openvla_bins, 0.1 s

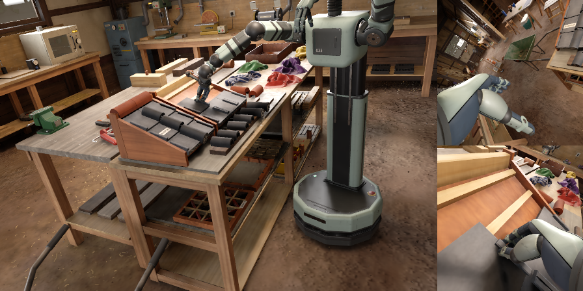R -107 -242 1776, -39 83 39, 34 -27 90, 6, tips 13 27 105, 18 45 106, 3 46 105, -10 45 102. L 310 -429 1214, 14 89 44, 69 -41 60, 81, tips 13 10 103, 18 -89 104, 3 -89 105, -11 -90 102. Base. Camera 1516, -14 -89 -44

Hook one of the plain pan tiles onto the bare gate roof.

129 128 127 128 127 128 0 128 128 128 128 128 128 128 128 128 128 128 128 128 128 128 128 128 128 255 128 128 128 128 128 128 128 128 128 128 128 128 128 128 128
